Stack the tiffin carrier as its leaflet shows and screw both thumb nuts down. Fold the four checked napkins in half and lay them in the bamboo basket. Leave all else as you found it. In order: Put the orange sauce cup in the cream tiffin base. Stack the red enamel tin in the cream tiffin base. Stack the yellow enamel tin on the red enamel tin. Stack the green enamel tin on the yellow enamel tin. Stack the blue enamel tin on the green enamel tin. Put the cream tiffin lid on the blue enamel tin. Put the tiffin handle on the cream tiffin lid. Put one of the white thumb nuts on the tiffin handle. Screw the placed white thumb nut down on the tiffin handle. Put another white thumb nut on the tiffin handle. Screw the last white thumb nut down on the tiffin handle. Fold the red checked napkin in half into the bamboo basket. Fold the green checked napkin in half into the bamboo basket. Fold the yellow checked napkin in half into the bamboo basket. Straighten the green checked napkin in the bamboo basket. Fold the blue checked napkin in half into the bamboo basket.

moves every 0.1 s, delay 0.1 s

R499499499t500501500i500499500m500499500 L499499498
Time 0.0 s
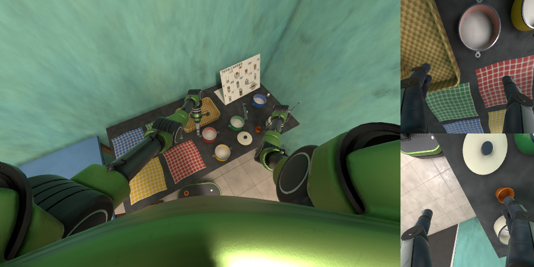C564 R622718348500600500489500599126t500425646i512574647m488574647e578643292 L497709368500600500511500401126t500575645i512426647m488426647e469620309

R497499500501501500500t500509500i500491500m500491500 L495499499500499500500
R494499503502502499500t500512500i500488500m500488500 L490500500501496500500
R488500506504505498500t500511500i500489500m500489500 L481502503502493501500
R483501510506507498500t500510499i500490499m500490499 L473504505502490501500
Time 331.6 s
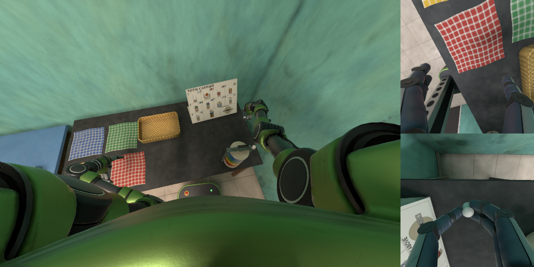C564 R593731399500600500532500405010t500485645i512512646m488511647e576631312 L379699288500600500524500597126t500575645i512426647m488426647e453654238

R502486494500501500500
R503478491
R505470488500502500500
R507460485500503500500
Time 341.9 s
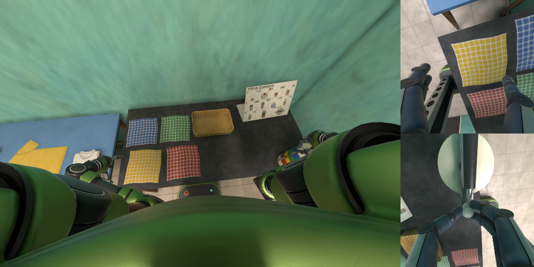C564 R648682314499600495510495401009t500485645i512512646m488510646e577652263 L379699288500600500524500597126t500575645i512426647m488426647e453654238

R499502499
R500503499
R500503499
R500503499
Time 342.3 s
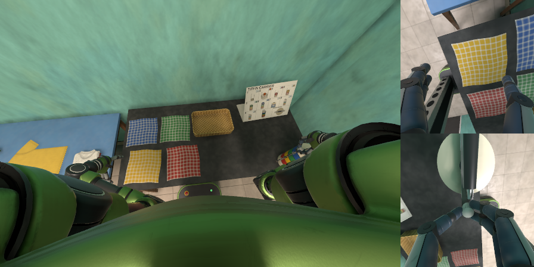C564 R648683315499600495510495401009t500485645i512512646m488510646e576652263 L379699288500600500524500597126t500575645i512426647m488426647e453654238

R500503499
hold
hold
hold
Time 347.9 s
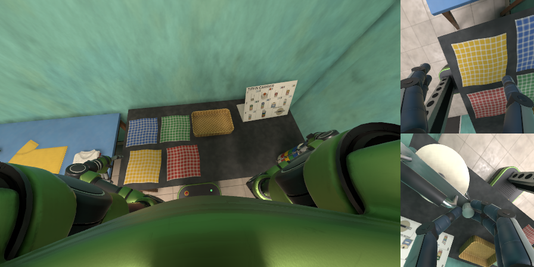C564 R648684315495600496433494426017t500481645i512516646m488514646e569653261 L379699288500600500524500597126t500575645i512426647m488426647e453654238

Rt500501500
Rt500501500i500501500m500503500
Ri500501500m500503500
R500499499501499500500t500499500i500501500m500503500
R500499499501496500500i500501500
R499499499501491500500
R499499499501484499500
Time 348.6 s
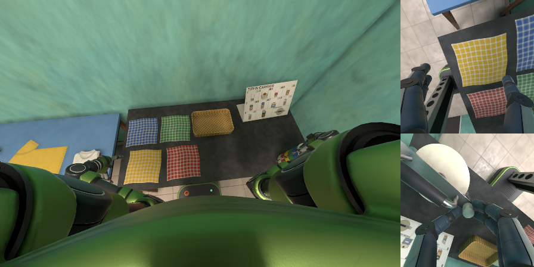C564 R649684315496600497435495424020t500481645i512517646m488517646e569653261 L379699288500600500524500597126t500575645i512426647m488426647e453654238

R499499499501479499500
R500499499501477499500
R500499499502476499500
R500499499502476499500
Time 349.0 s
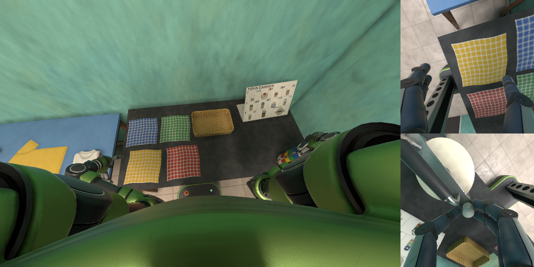C564 R648684315497600497454496411020t500481645i512517646m488518646e570653261 L379699288500600500524500597126t500575645i512426647m488426647e453654238

R500499499502476499500
R500498499502475499500
R499498499502475500500
R499499499502475500500
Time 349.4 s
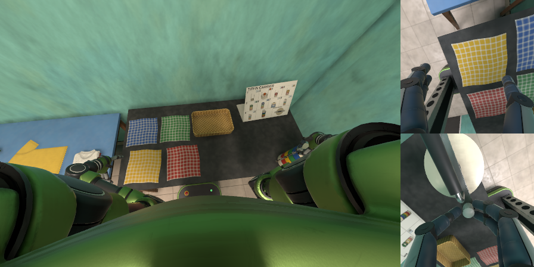C564 R648684315499600498480498402020t500481645i512517646m488518646e572653261 L379699288500600500524500597126t500575645i512426647m488426647e453654238

R499499499501477500500
R499499499501481499500
R500499499501486499500
hold
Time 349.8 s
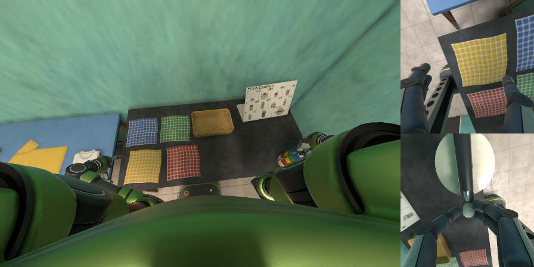C564 R648684315500600499505499400020t500481645i512517646m488518646e574652262 L379699288500600500524500597126t500575645i512426647m488426647e453654238

R500499498501496500500
hold
hold
hold
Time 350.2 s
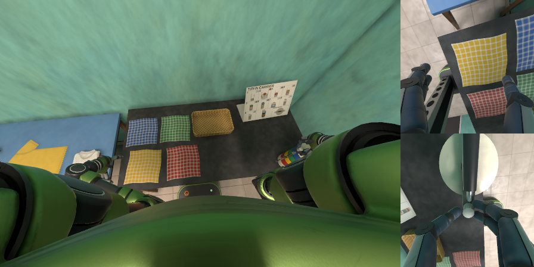C564 R648684315500600500510500401020t500481645i512517646m488518646e575652262 L379699288500600500524500597126t500575645i512426647m488426647e453654238

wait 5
Rt500504500i500496500m500495500
hold
Rt500504500i500496500
Rt500504500i500496500m500495500
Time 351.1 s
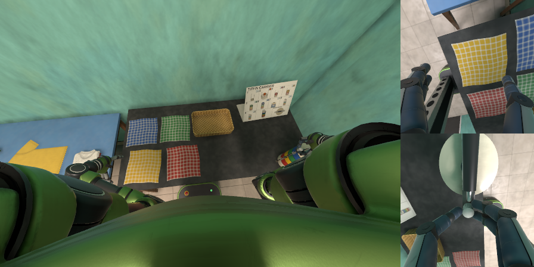C564 R648684315500600500510500400014t500484645i512515646m488514647e575652262 L379699288500600500524500597126t500575645i512426647m488426647e453654238

Rt500499500i500496500m500499500
Rt500501500i500499500
Rt500506498i500497499m500496498
Rt500511496i500494497m500492497
hold
Ri500493497
Rt500508497
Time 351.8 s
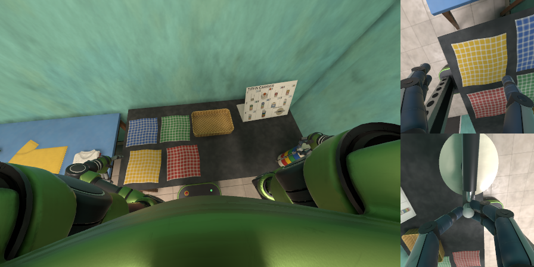C564 R648684315500600500510500400009t500486645i512512646m488512646e575652262 L379699288500600500524500597126t500575645i512426647m488426647e453654238

hold
R499499499500501500500i500494498
R500499499500505500500
R500500499500510500500
R500500499500516500500
R500500499500521500500
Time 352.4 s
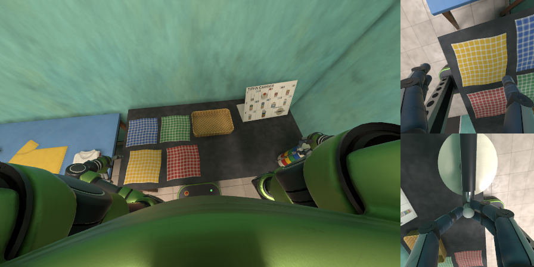C564 R648684315500600500503500400009t500486645i512512646m488512646e574652261 L379699288500600500524500597126t500575645i512426647m488426647e453654238

R500500499500524500500
R500500499500525500500
R500500499500525500500
R501500499500525500500
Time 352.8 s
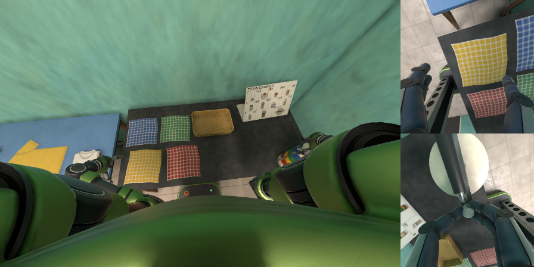C564 R648684315500600500477500403009t500486645i512512646m488512646e571653260 L379699288500600500524500597126t500575645i512426647m488426647e453654238

R501500499500525500500
R501499499500526499500
R501499499500526499500
R501500498500524499500
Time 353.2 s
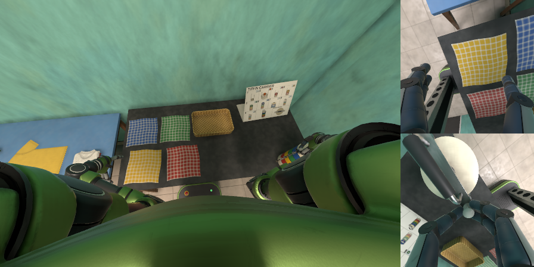C564 R649684315500600500450499413009t500486645i512512646m488512646e568654260 L379699288500600500524500597126t500575645i512426647m488426647e453654238

R500500498500520500500
R500500499500515500500
R500500499500510500500
hold
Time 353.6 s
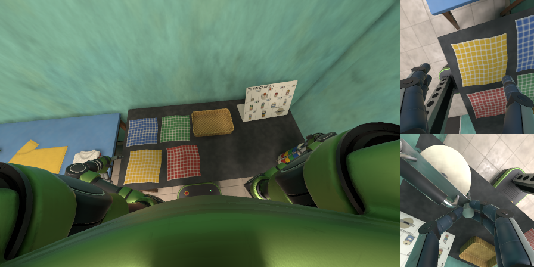C564 R649684314500600500432499427009t500486645i512512646m488512646e567654259 L379699288500600500524500597126t500575645i512426647m488426647e453654238

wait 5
R501500499
R501501499
hold
Rt500509496i500493497m500492497
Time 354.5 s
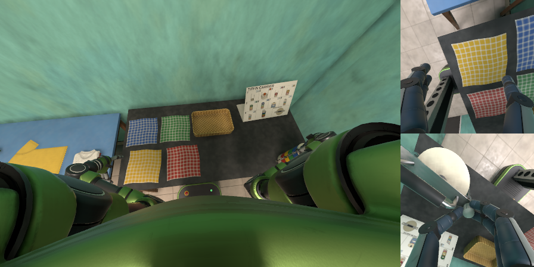C564 R649684315500600500430499429009t500486645i512512646m488512646e567654259 L379699288500600500524500597126t500575645i512426647m488426647e453654238

Rt500510496i500492497m500491497
Rt500511495i500491496m500490496
hold
Rt500507498i500494498m500493498
R500500499t500501500i500499500m500498500
Rt500499500i500501500m500501500
Rt500498500i500502500m500502500
Rt500497500i500503500m500504500
Ri500503500m500503500
hold
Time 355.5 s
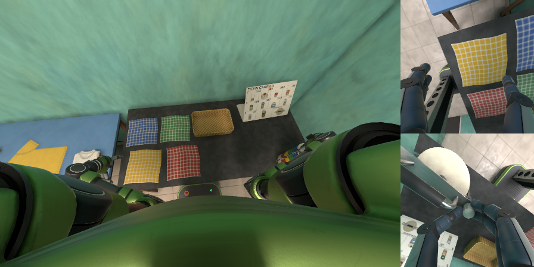C564 R649684315500600500430499429016t500483645i512516646m488516647e566654259 L379699288500600500524500597126t500575645i512426647m488426647e453654238

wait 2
Ri500501500m500501500
R500499499501497500500t500499500
R500499499501489500500i500501500
R500499499500479500500t500499500
R499499499500468500500t500499500
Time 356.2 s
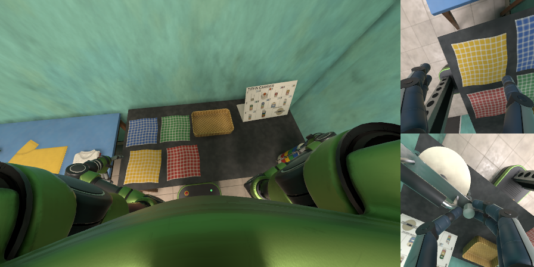C564 R649684315500600500435500424019t500482645i512517646m488517647e567654259 L379699288500600500524500597126t500575645i512426647m488426647e453654238

R499499499500459499500
R499499500501454500500
R499499500501454500500
R499498500501459500500
